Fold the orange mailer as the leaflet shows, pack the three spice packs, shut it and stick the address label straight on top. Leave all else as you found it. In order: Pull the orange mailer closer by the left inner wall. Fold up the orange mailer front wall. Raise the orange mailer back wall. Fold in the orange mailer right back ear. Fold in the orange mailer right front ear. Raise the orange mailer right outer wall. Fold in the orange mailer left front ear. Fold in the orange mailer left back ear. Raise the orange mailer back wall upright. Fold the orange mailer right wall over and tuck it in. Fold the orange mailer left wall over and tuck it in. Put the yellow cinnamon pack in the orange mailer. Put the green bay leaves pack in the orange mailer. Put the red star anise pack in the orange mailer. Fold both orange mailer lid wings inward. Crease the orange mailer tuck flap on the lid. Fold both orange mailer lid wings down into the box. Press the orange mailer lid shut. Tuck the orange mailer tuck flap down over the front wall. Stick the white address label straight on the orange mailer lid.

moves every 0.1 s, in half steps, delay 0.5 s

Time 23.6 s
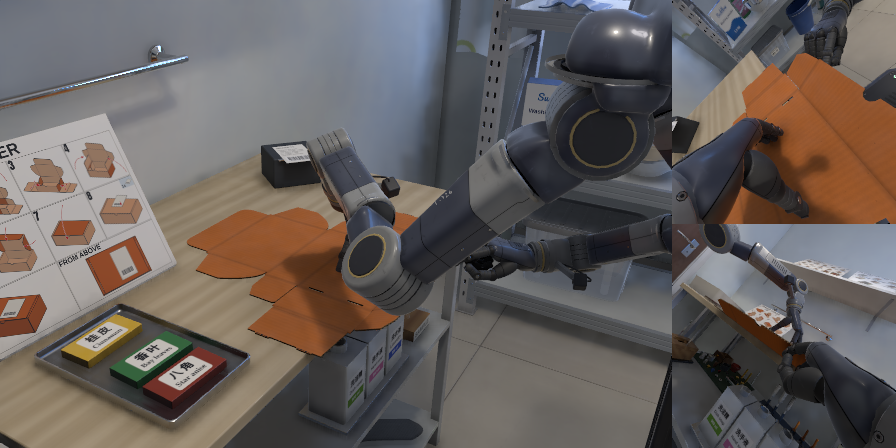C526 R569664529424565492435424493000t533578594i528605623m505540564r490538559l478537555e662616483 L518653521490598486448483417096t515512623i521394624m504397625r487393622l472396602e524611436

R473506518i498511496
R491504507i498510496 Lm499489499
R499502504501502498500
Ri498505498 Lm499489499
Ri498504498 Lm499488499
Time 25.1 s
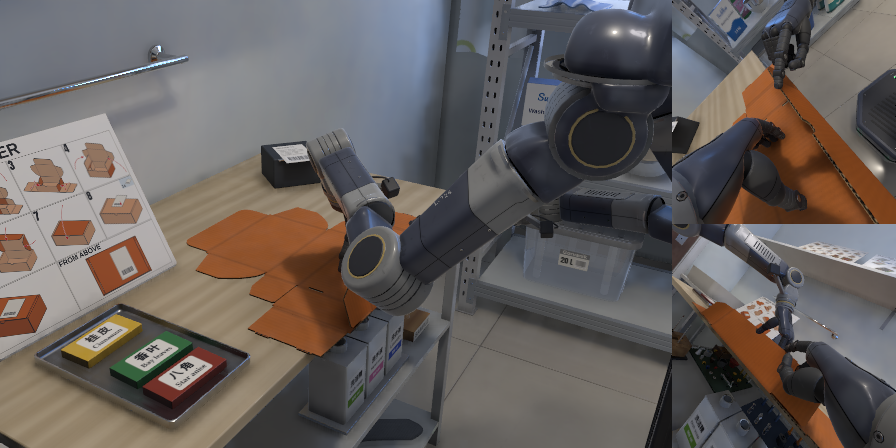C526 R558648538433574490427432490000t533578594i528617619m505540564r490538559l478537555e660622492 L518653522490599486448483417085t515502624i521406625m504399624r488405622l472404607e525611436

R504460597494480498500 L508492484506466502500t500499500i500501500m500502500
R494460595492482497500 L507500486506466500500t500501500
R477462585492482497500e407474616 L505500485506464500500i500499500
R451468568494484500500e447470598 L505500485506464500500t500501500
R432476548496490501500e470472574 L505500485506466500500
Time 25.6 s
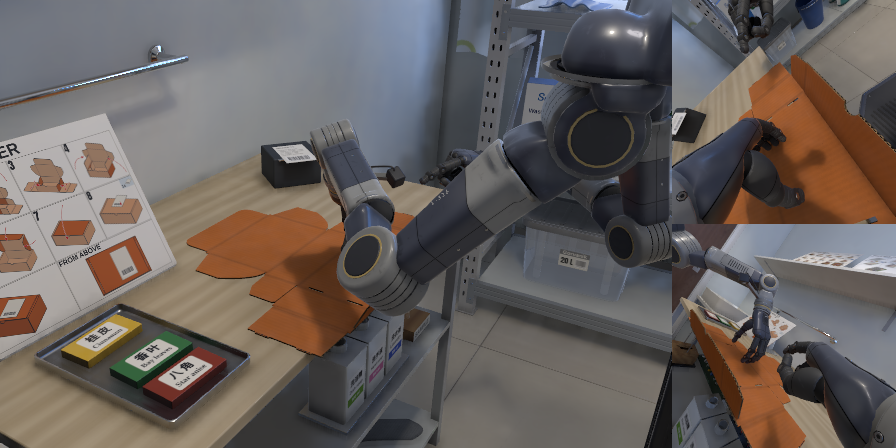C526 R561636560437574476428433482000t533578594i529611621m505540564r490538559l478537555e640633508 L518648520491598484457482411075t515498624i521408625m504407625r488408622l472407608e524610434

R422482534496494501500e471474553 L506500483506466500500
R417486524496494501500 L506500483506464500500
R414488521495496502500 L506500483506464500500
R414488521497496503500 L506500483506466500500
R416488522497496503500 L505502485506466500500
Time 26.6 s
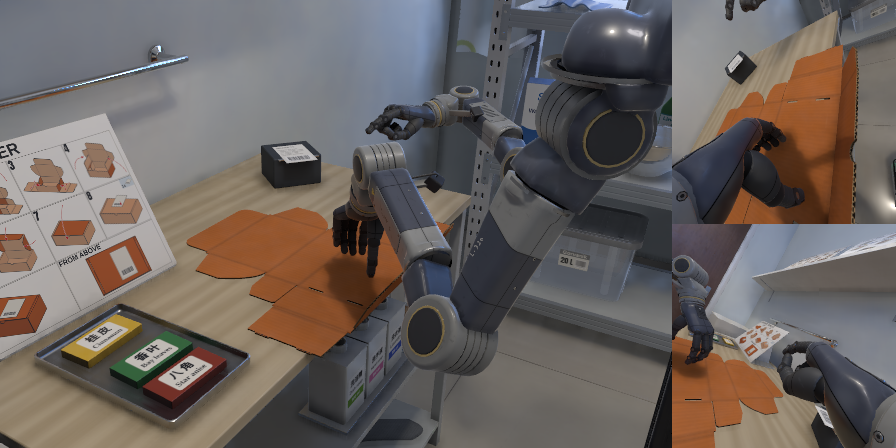C526 R528622591444569453434429474000t533578594i529610621m505540564r490538559l478537555e599618555 L521648512500600495527495404074t515498624i521409625m504408625r488408622l472407608e547627421

R501498496499502502500 L501534496
R501498496 L503530497502500505500
L506514496508500513500
L508504496510500520500
L507504498514502526500e671492564
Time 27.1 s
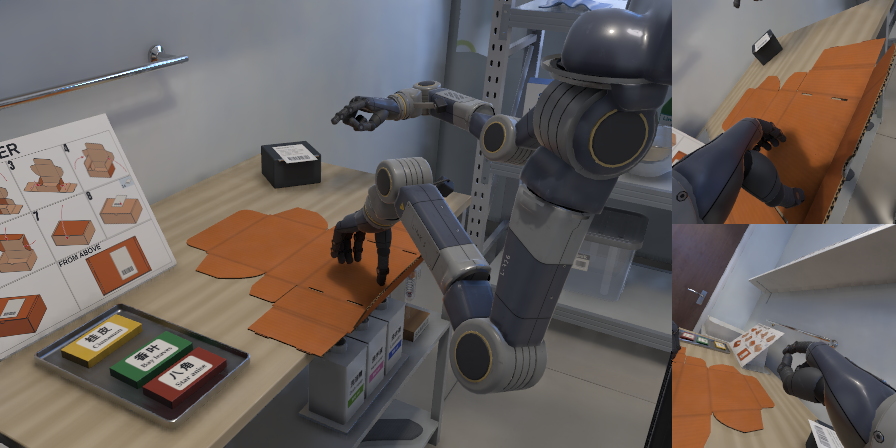C526 R514620594446567450435428474000t533578594i529610621m505540564r490538559l478537555e593608563 L522651509500600500549500413074t515498624i521409625m504408625r488408622l472407608e559631420

L508504496517502529500
L512504491516500533500
L510506491518500534500t501497501m501500501
L510506491519500532500
L510508491519500532500t501497501
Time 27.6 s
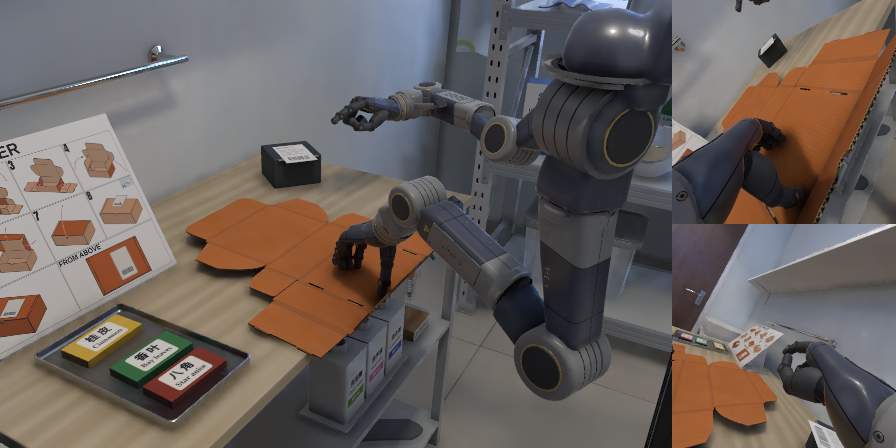C526 R514620594445567450436428475000t533578594i529610621m505540564r490538559l478537555e593609562 L523655509486599509549515414076t515500624i521409625m504409625r488408622l472407608e590633428

L509508493519500532500t501498500
L506510494519500532500t501496500i500502500m500501500
L505510493519500532500t501491500i500505500m500503499
L505510493517500531500t501486501i500507501m500504500
L501508496513500524500t501490500i500503500m500503500
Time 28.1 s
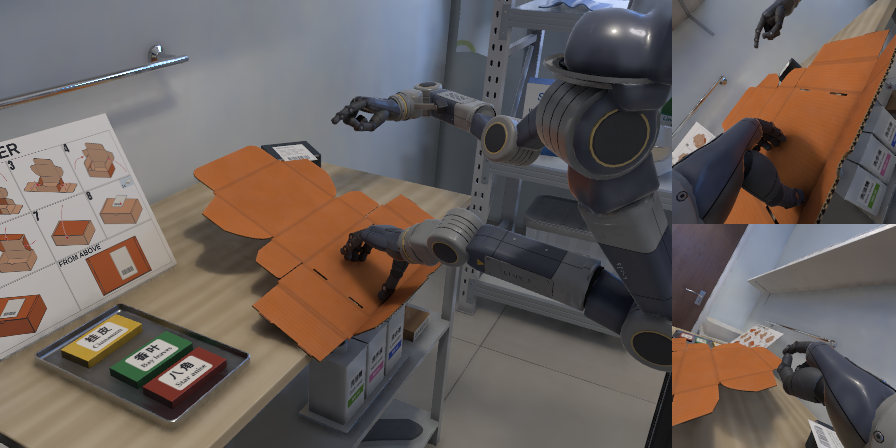C526 R515620594445567450436428475000t533578594i529610621m505540564r490538559l478537555e593609562 L524654508461589523542540418075t514499625i521409625m504408626r488408622l472407608e614625430

Lt501494500i500499500m500501500
Lt501497500
Lt501499500i500498500m500499500
Lt501499500i500497500
Lt501500500
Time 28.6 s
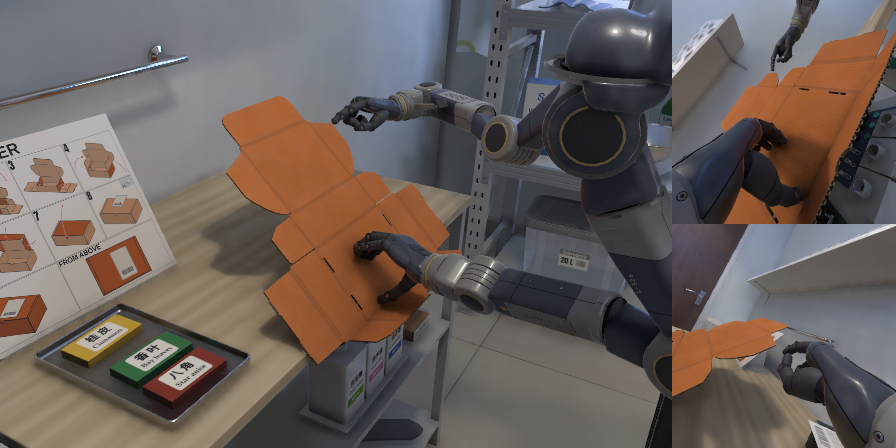C526 R515620594445567450436428475000t533578594i529610621m505540564r490538559l478537555e593608563 L527654507437568537526563427068t514495625i521413626m504411625r488408622l472407608e612623408

Li500497500
R498500499 Lt501500501
Li500498500
Lt501501500
R499498497 L493504502
hold
R494500492
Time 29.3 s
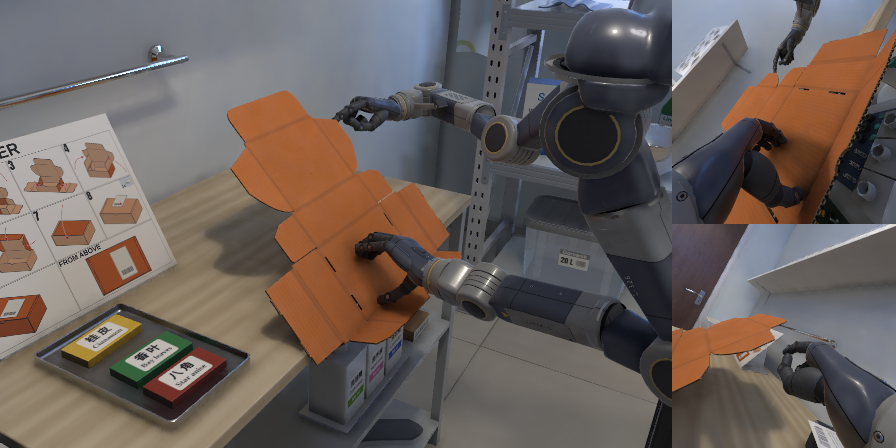C526 R514620594445567450436428475000t533578594i529610621m505540564r490538559l478537555e592608563 L527654507436568537525564427070t514496624i521411626m505410625r488408622l472407608e612623408

R482500473500496500500
R470500453499494502500
R464502445499494502500
R465502443499492502500 Lm499499500
R464500445499492502500
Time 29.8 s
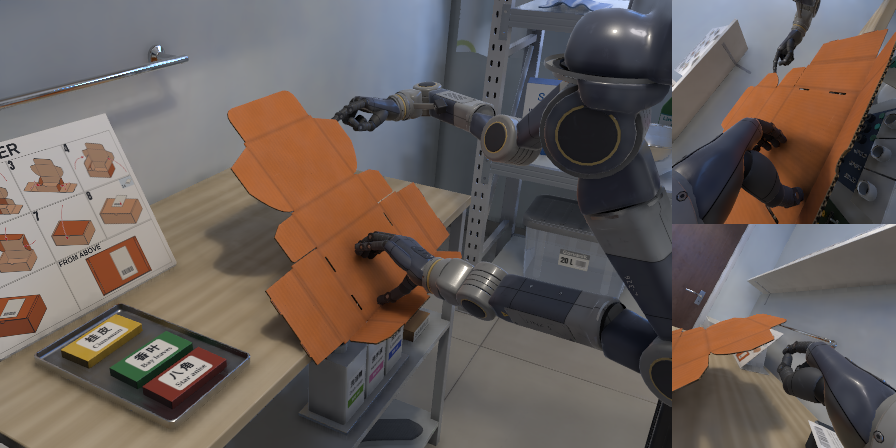C526 R514620593445567450436428475000t533578594i529610621m505540564r490538559l478537555e592608562 L526654507436568537525564427071t515497624i521411626m505410625r488408622l472407608e612623408

R463500447499494502500
R464500445499494504500
R470500452499494504500i500499500
R484500473
R495502490 Le499504508
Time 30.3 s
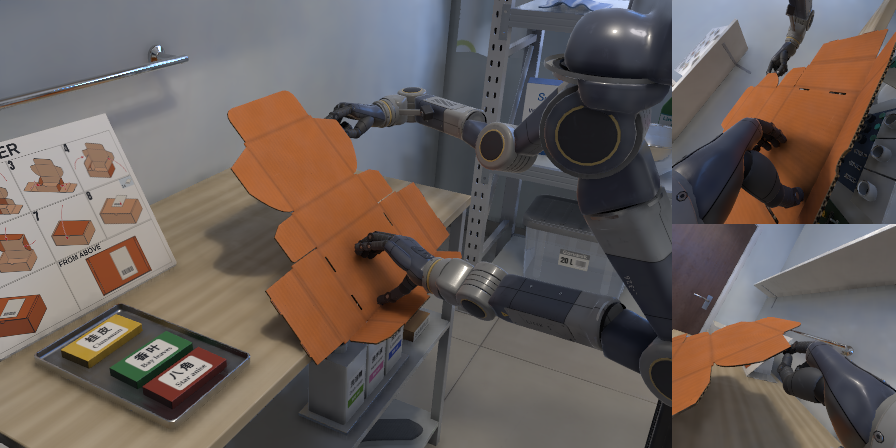C526 R504620579447565446439427471000t533578594i529610621m505540564r490538559l478537555e588610556 L526654507436568537525564427071t515497624i521411626m504410625r488408622l472407608e612623408

hold
L495504502500500500500
R506504496503498497500 L492504506495500490500
R511506493505496493500 L487504506488500479500e505506535
R515512493506496494500 L487504506484500473500e500510542
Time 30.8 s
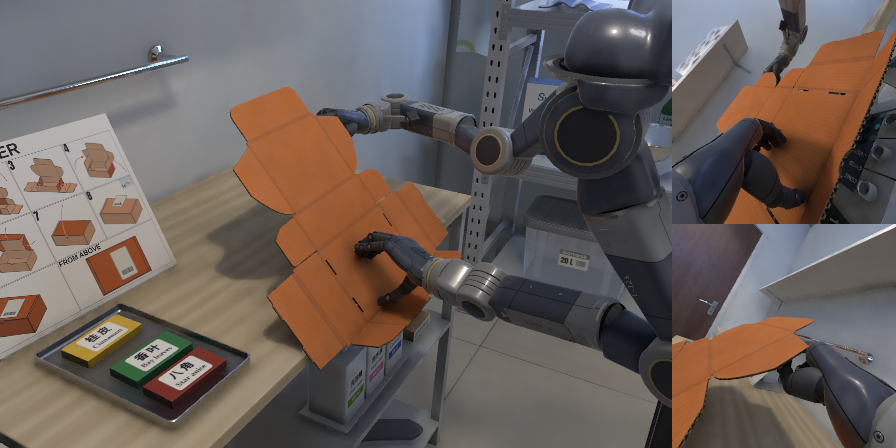C526 R498620570448564443441425469000t533578594i529609621m505540564r490538559l478537555e586611552 L526654507436567537525564427074t515499624i521411626m504410625r488408622l472407608e612623409

R516520491506496496500 L487504506484500473500
R516522491504496495500 L487506506484500473500
R515520493503498497500i500500501 L487508506483500471500
R515520493503498499500 L487508506483500471500
R515522493503498499500 L487510506483498471500
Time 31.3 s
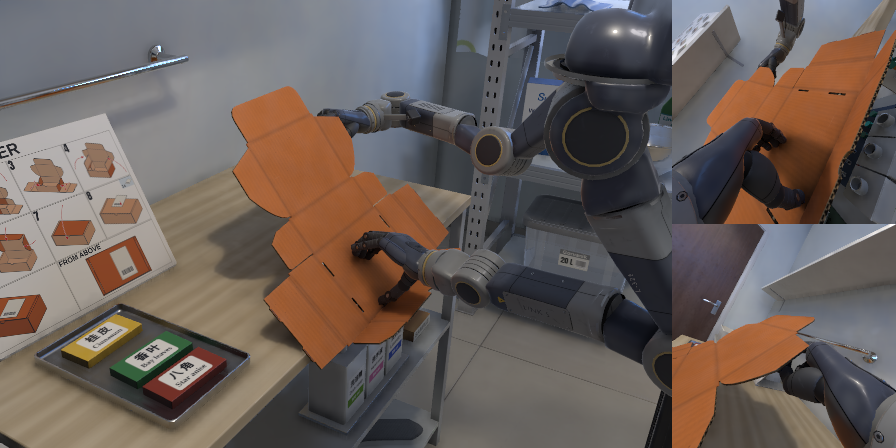C526 R500621570452567443440428467000t533578594i529610621m505540564r490538559l478537555e586611552 L526654507446578531533554423074t515499624i520411626m504410625r488408622l472407608e614624415

R513520492i500501499 L488510504483498471500
R514520490503500499500 L490512503480500472500
R514520490503498497500 L490512503480500472500
R514520490i500499500 L490514503483500471500
R514520490 L493516502483500471500
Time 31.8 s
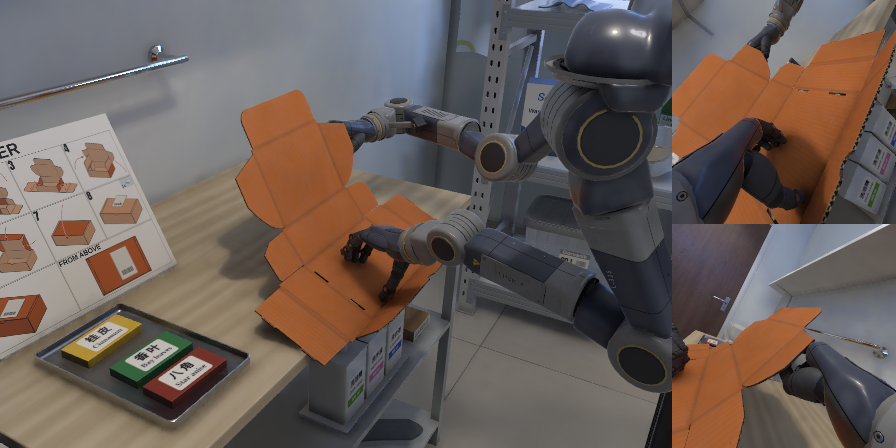C526 R504627568456569443438430463000t533578594i529610622m505540564r490538559l478537555e589614551 L524654509468593518545532417074t515500624i521412626m504409625r488408622l472407608e605629424

R516518491503498499500t500499500 L493516502480500472500
R524508487508488494500 L496514501486500480500i500497500
R532496486514480490500
R539490484517476489500 Lt500500501i500495500m500499501
R542490483516474491500 Lt499500500i500495500m501499501
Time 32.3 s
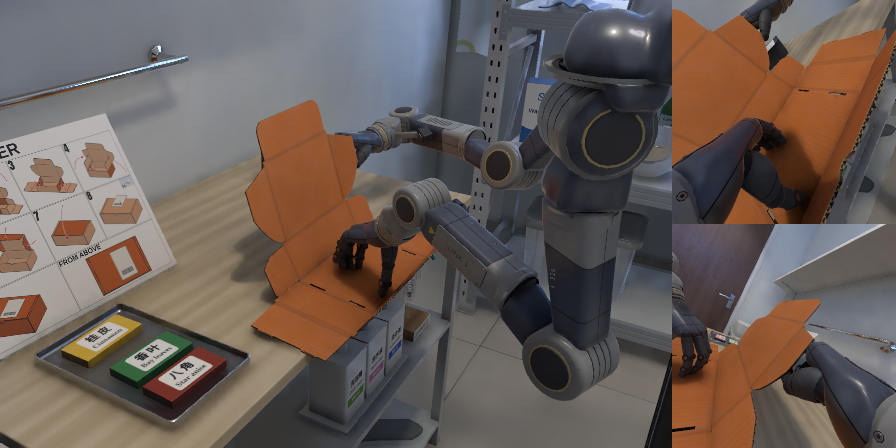C526 R508633566458571443437432462000t533579594i529610621m505540564r490538559l478537555e591616549 L523655509491599505550509414074t515500624i521412626m504409625r488408622l472407608e583634424

R527494490509484493500 Li500494500
R508496496503494497500
Li500493499
hold
L500500500500500500500i499492499
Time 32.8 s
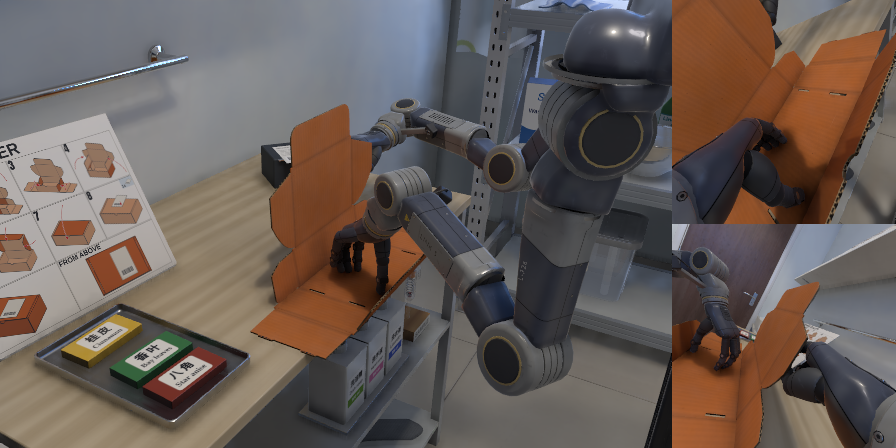C526 R516634562472579446440441446000t532578594i529609621m505540564r490538559l478537555e592617549 L522655509501600499550499413072t515498625i521412626m504409625r488408622l472407608e569634424

Rt501500500 Li499498500
Li500503500
hold
Lm499499500
Rt500501500
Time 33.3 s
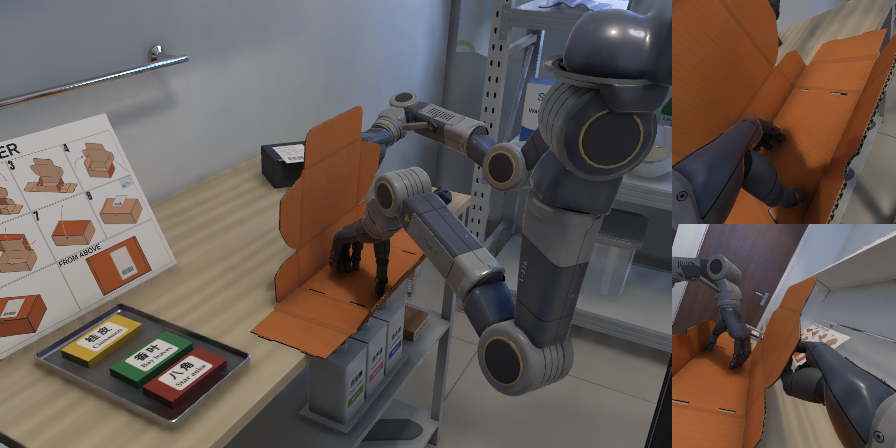C526 R518633561476581446442444441000t532578594i529609621m505540564r490538559l478537555e592617550 L522655510500600500550500413075t515497624i521405625m505409625r488408622l472407608e569634424

R506500496503498499500 L501502498
R522498486510490497500 L501508496497500497500
R540498476518482498500 L504512495493500495500
R556504467520484503500 L504512495
R558510467517488506500 Lm499500502
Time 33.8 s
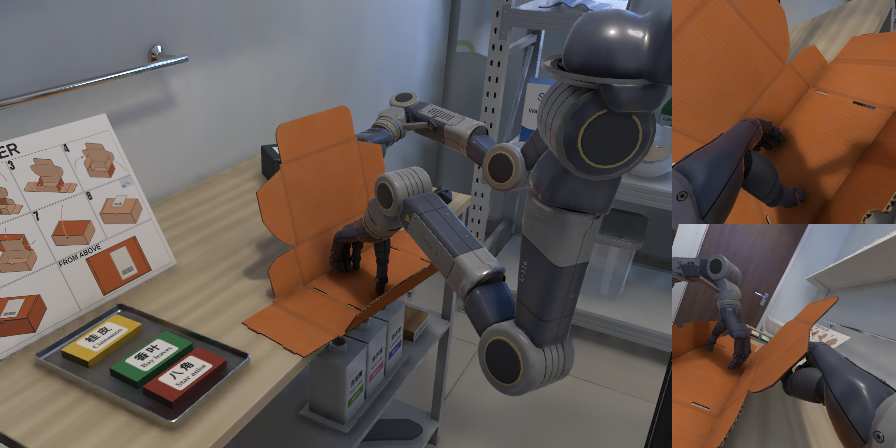C526 R519633561476581446442444441000t533577595i529609621m505540564r490538559l478537555e592617550 L522655510500600500550500413074t515497624i521408625m504409625r488408622l472407608e569634424

R535508478e528520486 Li500501501
R511502493502498501500
L501514496m500501502
Ri502499501 Lm500501502
R500498500498502499500 Lm500501502
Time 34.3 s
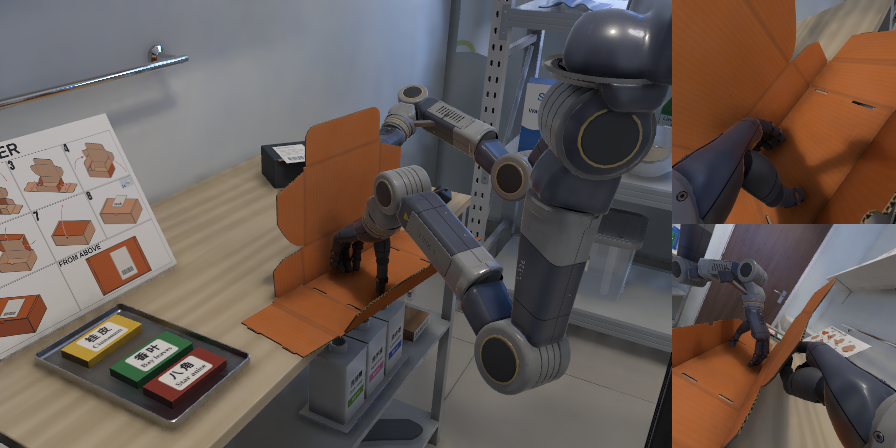C526 R528634556481587455449452429000t533579594i528610621m505540564r490538559l478537555e596620547 L522655509501600498550498413075t515497624i521408625m504408624r488408622l472407608e568633425

R502496501494514500500
R504494501488524498500 Li500500499
R506494500486528497500
R501496503486530497500
R488506511489530502500i499500500
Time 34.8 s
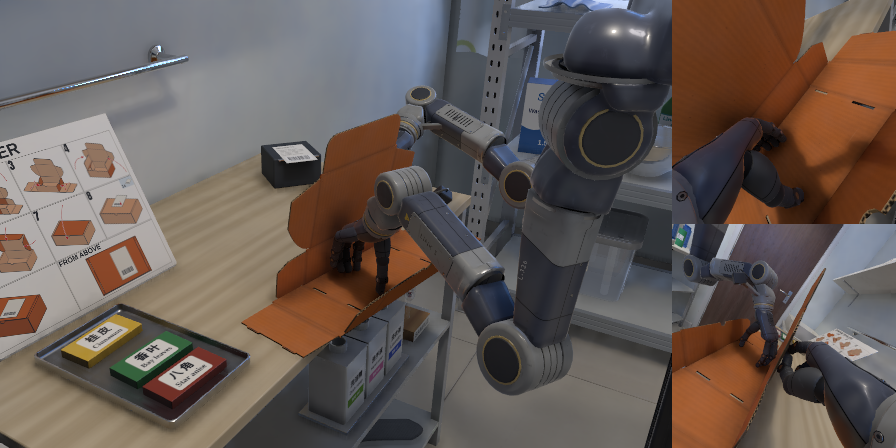C526 R531634555481588456450453427000t533579594i528611621m505540564r490538559l478537555e600623545 L522655509500600499550499413074t515497624i521409626m504408625r488408622l472407608e568633425

R474516520491530507500
R464524524493530508500t500499500
R465526528497530509500
R482528540500528506500t500499500 Lm499502501
R501530553504526501500
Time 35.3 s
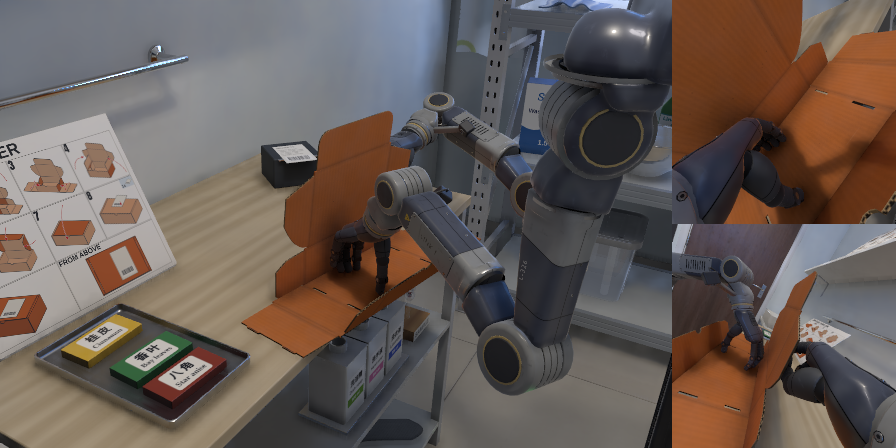C526 R530634556469582453433446450000t533578595i529610622m505540564r490538559l478537555e605627539 L522655509500600499550499413074t515497624i521409625m504408625r488408622l472407608e569633425

R520530564509522499500
R534530567512518496500i500501499
R543530566515518495500
R548532557515516495500 Lm500502502
R561540536518516496500
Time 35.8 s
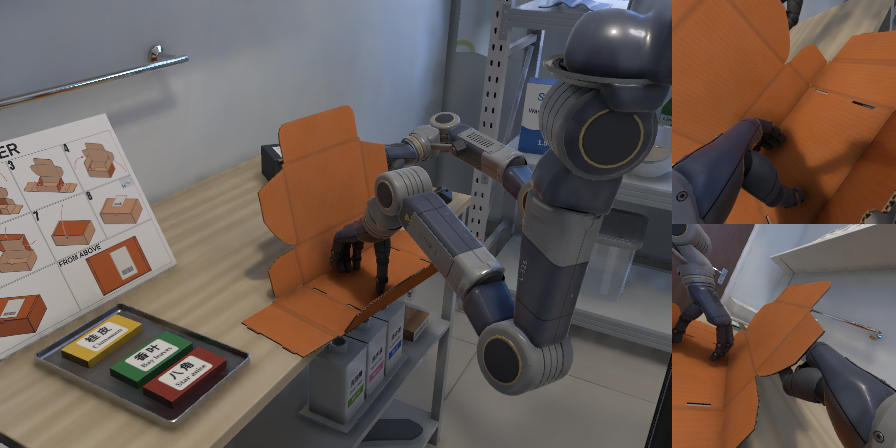C526 R524641567453579461425441471000t533578594i529609622m505540564r490538559l478537555e608629537 L522655509500600499550499413074t515497624i521409625m504408625r488408622l472407608e569633424

R565544514520514496500
R540526501513506498500i500499500
hold
R500500500
hold
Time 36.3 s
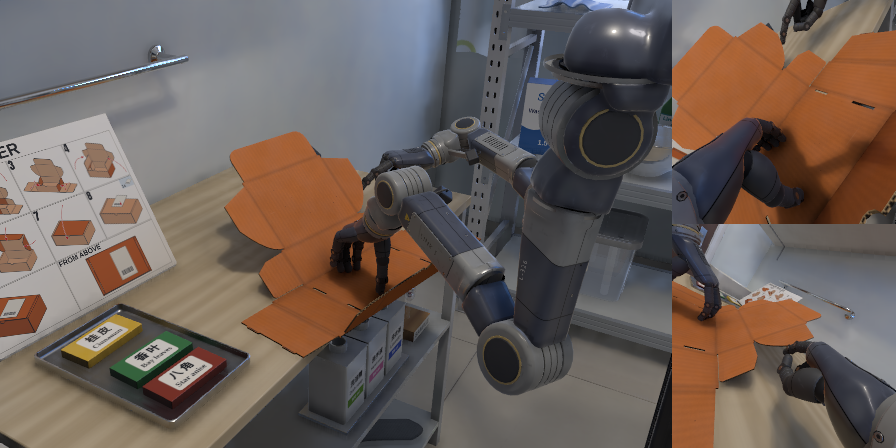C526 R536651584452585480418448476000t533578594i529610621m505540564r490538559l478537555e613631536 L522655510500600499550499413073t515497624i521409625m504409625r488408622l472407608e568633425

R503500497497500497500
R508504494487500489500
R515508493476500483500
R518512491473498480500
R518512491471498479500
